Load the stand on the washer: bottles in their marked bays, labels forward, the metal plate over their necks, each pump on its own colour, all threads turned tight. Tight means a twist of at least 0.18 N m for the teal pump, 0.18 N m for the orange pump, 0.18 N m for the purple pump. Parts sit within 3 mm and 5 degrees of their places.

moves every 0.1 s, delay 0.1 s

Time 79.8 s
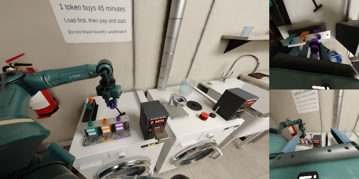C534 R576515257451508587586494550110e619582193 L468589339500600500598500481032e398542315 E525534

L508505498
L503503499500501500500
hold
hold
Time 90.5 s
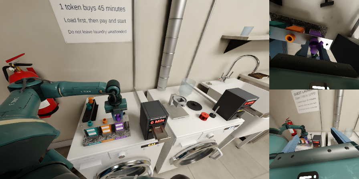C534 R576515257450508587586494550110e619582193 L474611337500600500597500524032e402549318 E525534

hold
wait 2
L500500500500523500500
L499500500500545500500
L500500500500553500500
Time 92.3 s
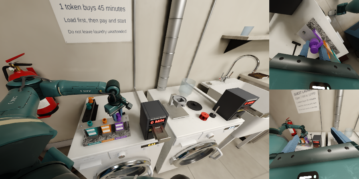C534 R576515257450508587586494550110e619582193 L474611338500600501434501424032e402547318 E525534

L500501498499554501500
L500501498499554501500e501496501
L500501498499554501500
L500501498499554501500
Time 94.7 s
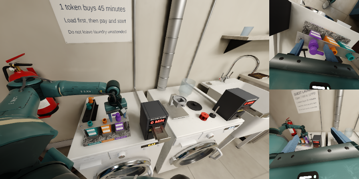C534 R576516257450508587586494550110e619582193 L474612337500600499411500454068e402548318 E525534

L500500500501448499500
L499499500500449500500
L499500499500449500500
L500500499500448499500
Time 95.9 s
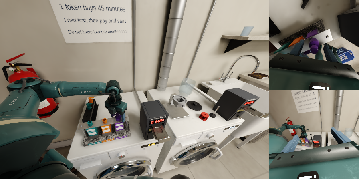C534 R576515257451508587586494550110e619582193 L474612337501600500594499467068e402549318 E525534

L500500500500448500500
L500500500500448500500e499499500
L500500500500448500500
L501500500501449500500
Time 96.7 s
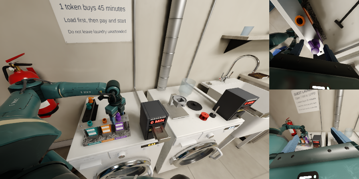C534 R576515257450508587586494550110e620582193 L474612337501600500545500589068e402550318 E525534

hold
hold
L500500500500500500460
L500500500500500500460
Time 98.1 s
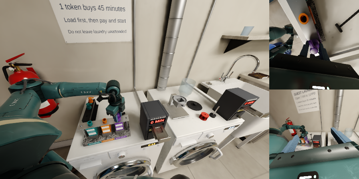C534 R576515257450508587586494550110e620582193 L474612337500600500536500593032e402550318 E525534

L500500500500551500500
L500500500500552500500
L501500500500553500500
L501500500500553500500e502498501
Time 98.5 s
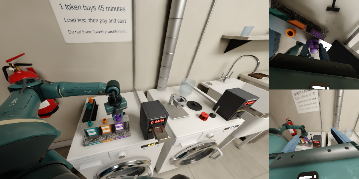C534 R576515257450508587586494550110e619582193 L474612337500600500592500538032e402549318 E525534

L501500499500552500500
L501500499500552500500
L501500499499552500500
L501500499499552500500e499497500
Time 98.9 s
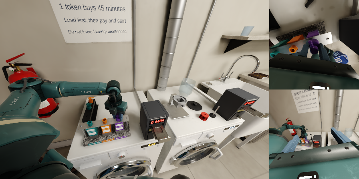C534 R576515257450508587586494550110e620582193 L474612337500600501592500462032e403549318 E525534

L501500499499553500500
L501500499499553500500
L501500499499552500500
L500500499499552500500
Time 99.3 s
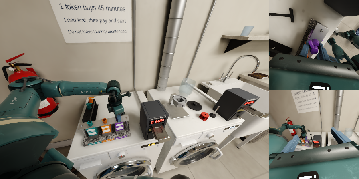C534 R576515257450508587586494550110e620582193 L474612337500600501538501408032e403548318 E525534

L500500498499552500500e498497499
L500500498499553500500
L501500498498553501500
L501500499498553501500
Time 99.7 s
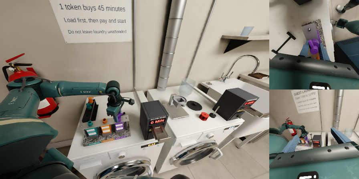C534 R576515257450508587586494550110e619582193 L474612337500600501462501408032e402548318 E525534

L500500498498552501500
L500501498499552500500e500497500
L500501498499552501500
L500501498499551501500
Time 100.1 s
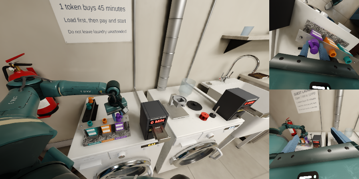C534 R576515257450508587586494550110e619582193 L474612337501600501412501452032e402547318 E525534

L500500498499545501500
L500500498499536501500
L499500498499527501500
L499500498499519501500
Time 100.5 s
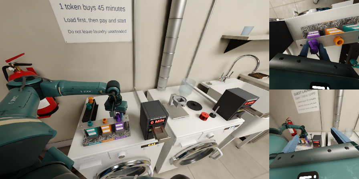C534 R576515257450508587586494550110e620582193 L474612337501600501401501517032e402547318 E525534

L499500498499512501500
L500500498499508501500
L500500498499505500500
L500500498500503500500
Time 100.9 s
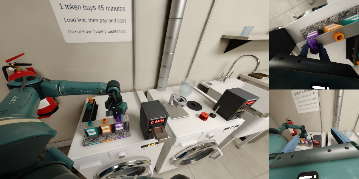C534 R576515257450508587586494550110e620582193 L474612337500600500407500537032e403547318 E525534

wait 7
L500500500500500500500
hold
hold
hold
L500500500500500500512
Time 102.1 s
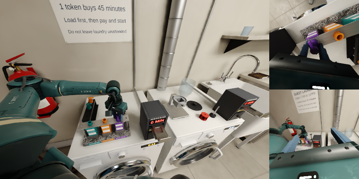C534 R576515257450508587586494550110e620582193 L474612337501600500408500538032e403547318 E525534

hold
hold
L500500500
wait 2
L500487499500500500516
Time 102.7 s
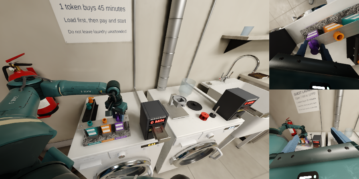C534 R576515257450508587586494550110e620582193 L474612337501600500408500538044e403547318 E525534

L498473500500498500500
L493461504500485500500
L486458508500470500500
L476472514500457500500
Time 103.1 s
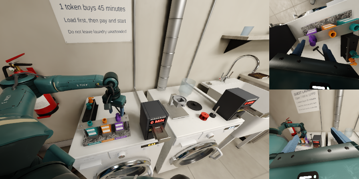C534 R576515257450508587586494550110e619582193 L472600338501600500403500524060e401544317 E525534

L468491518500450500500
L468503518500448500500
L472507517500447500500
L476508515500446500500
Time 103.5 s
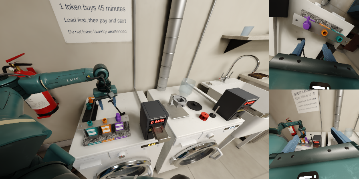C534 R576515257450508587586494550110e620582193 L460596345500600500412500452060e394543311 E525534

L478508513500447500500e491499492
L479508512501447500500e493499492
L480508512501447500500e494500493
L481508511501447500500e495501494
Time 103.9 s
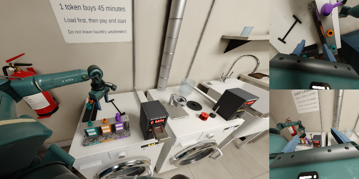C534 R576515257450508587586494550110e619582193 L451599350500600500465500406060e391543307 E525534

L482507510501446500500e495500494
L482507510500446500500
L482507510500447500500
L482507511501447500500
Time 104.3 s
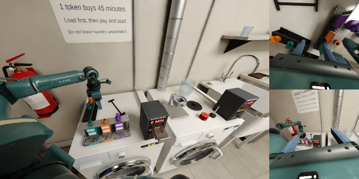C534 R576515257450508587586494550110e619582193 L442603355500600499552499415060e388543304 E525534

L481507511501447501500
L480507512501447500500
L480507512501446500500
L478508513500447500500
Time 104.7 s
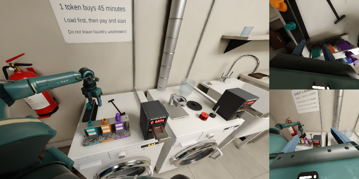C534 R576515257450508587586494550110e619582193 L434605360500600499595500468060e387544303 E525534

L476509514500447500500
L473511516501447501500
L471512517501447501500
L471511517501453500500
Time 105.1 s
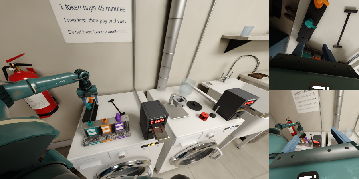C534 R576515257450508587586494550110e619582193 L423609366500600499589500546060e387545302 E525534

L472510516500461500500e502499504
L478508513500473501500
L485506509501483501500
L493504504501491500500
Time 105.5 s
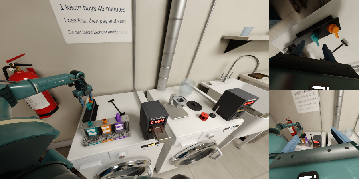C534 R576516257450508587586494550110e619582193 L411614373500600499545501589060e388545303 E525534

L497501502500496500500
hold
hold
hold
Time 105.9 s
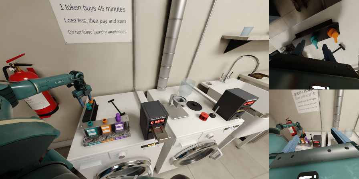C534 R576516257450508587586494550110e619582193 L409615374500600499540501592060e388546304 E525534

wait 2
L500507500500500500495
L500516500500500500490
L501523499
L501526500501499500494
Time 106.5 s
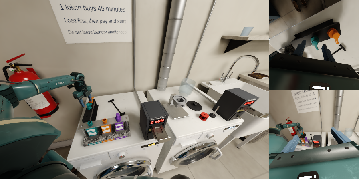C534 R576516257450508587586494550110e619582193 L409618374500600499540501592051e389546304 E525534

L501521500
L500513500
L500506500
hold
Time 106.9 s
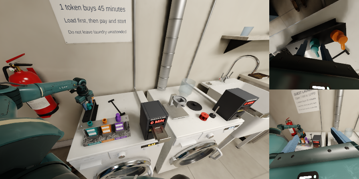C534 R576516257450508587586494550110e619582193 L410627373500600500539500592045e390548306 E525534

hold
L500499500500500500474
hold
L500500500
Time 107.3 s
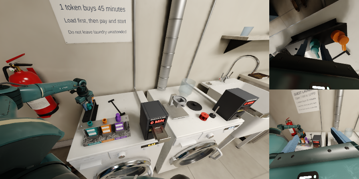C534 R576516257450508587586494550110e619582193 L410627373500600500539500592040e390548306 E525534

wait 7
L500501500
hold
hold
L500489500
L500474500
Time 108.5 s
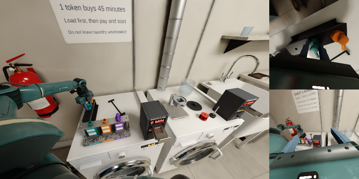C534 R576516257450508587586494550110e619582193 L410627373500600500539500592032e390548306 E525534

L500457500500501500500
L500446499500503500500
L502443493500512500500
L506447484500522500500
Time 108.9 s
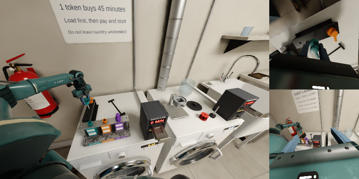C534 R576516257450508587586494550110e619582193 L410614373500600500540500592032e387545303 E525534

L513458471499532500500
L519471459499540500500
L522484452499546500500
L523493449499549500500e486502473
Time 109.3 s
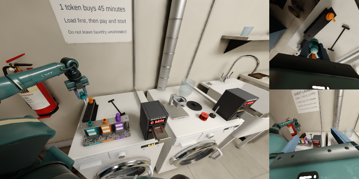C534 R576516257450508587586494550110e619582193 L415592361500600501577500564032e382542295 E525534

Re502499499 L525497448499547500500e489505475
L527497449499542500500
L527497456499533499500
L525500464499523499500
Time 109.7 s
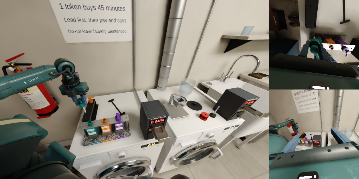C534 R576515257450508587586494550110e620581193 L425588342500600501600500508032e377542284 E525534

L518504477499514500500
L511508487499508500500
L505507495499504499500
L502504498
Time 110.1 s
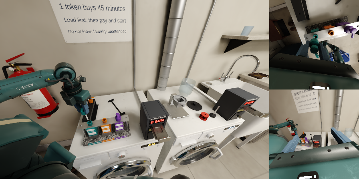C534 R576515257450508587586494550110e620581193 L434590329500600501597500476032e377542282 E525534

L500502500
hold
hold
hold
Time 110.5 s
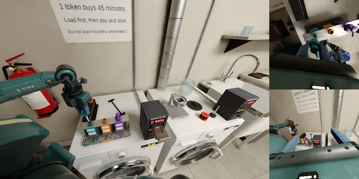C534 R576515257450508587586494550110e620581193 L435591328501600500597499475032e377542282 E525534

hold
L501507500
L501515500
L501524499500500501500
L501529499
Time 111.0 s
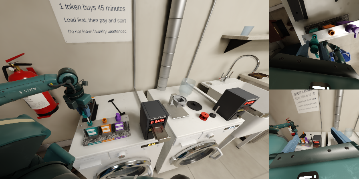C534 R576515257450508587586494550110e620581193 L435595328501600500597500475032e377542282 E525534

L501527500
L500521500
L500513500
L500506500
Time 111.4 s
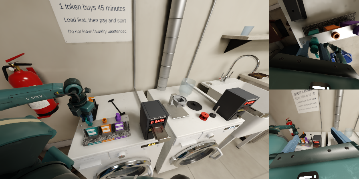C534 R576515257450508587586494550110e620581193 L435606328500600500597500475032e377542282 E525534

hold
hold
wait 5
L500502500
L500505500
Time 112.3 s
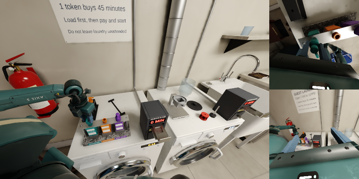C534 R576515257450508587586494550110e620581193 L435607328500600500597500475032e377542283 E525534

L500506500
L500506500
L500505500
L500505500
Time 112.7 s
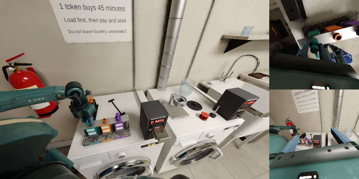C534 R576515257450508587586494550110e620581193 L435609328500600500597500475032e377542283 E525534

L500505500
hold
L500500500
hold
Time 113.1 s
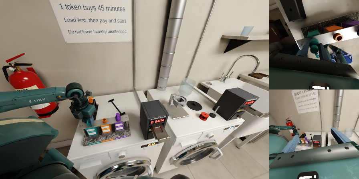C534 R576515257450508587586494550110e620581193 L435610328500600500597500475032e377542283 E525534

hold
hold
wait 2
L500500500500522500500
L500500500500544501500
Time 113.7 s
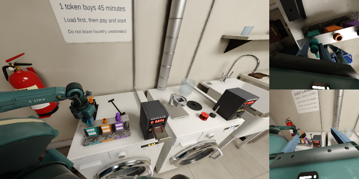C534 R576515257450508587586494550110e620581193 L435610328500600500596500472032e377542283 E525534

L500500500499552501500
L500500501499552501500
L500500500499552501500
L500500500499552501500
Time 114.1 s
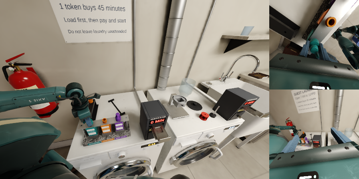C534 R576515257450508587586494550110e620581193 L435610328500600500549500413032e377541283 E525534

L500501500499552501500
L500501500499552501500
L500501499499552501500e499503500
L500501499499552501500
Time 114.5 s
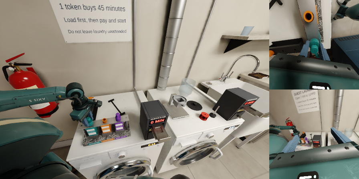C534 R576515257450508587586494550110e620581193 L435610328500600501474501403032e377541284 E525534

L500501499499553501500
L500501499498553501500
L500501499498552501500
L500501499499552501500
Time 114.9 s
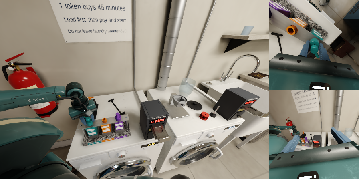C534 R576514257450508587586494550110e620581192 L435610328500600501418501442032e377541283 E525534

L499501499499552501500
L499501499499551501500
L499501500499542502500
L499501500499531502500
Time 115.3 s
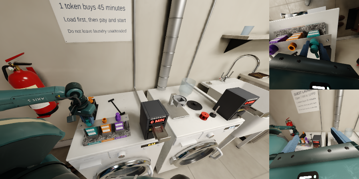C534 R576514257450508587586494550110e620581193 L435610328501600501403500523032e377540283 E525534

L499500500499520501500
L499500500500511501536
L499500500500505501500
hold
